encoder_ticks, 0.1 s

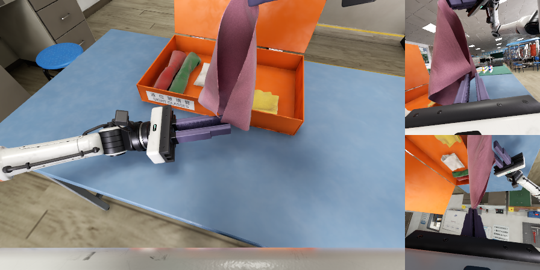R joints 131 64 -96 136 -95 45 -135, 435 -75 366, 66 61 -44, -68 73 0, 2. L joints 53 45 -87 103 13 36 -136, 401 -49 132, 6 -99 16, -100 -6 -1, 16. Torso joints 302. Base. Head 0 55. Camera 142 0 460, 57 0 -82, 0 -100 0
3539,2779,953,3597,966,2564,512,2,2652,2563,1054,3218,2193,2455,499,16,302,0,0,2048,2047,2673

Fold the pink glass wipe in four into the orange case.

3539,2779,953,3597,967,2563,510,0,2652,2563,1054,3218,2193,2454,499,16,302,0,0,2048,2048,2673
